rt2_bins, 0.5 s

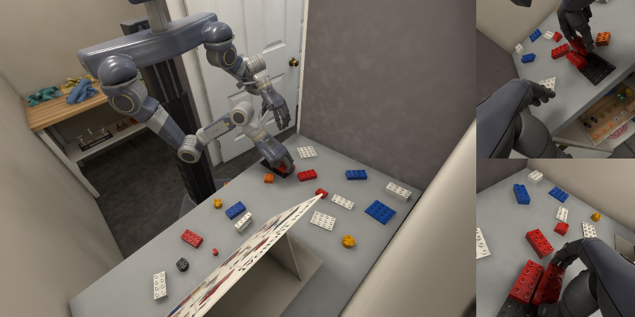R 499 78 53, 1 19 -98, 100 -3 1, 57, tips 14 11 124, 23 83 125, 6 83 125, -10 43 56, -22 41 51. L 341 221 98, 0 0 -100, -98 17 0, 96, tips 15 12 123, 21 -106 124, 4 -106 125, -13 -107 122, -28 -104 102. Base. Camera 876 -396 651, -59 44 -67, 69 72 -13

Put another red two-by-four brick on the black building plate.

0 128 129 113 128 128 128 143 128 128 128 128 128 128 128 128 128 128 128 128 128 128 128 128 128 128 128 128 128 0 128 128 128 128 128 128 128 128 128 128 128 128 128 128 128 128 128 128
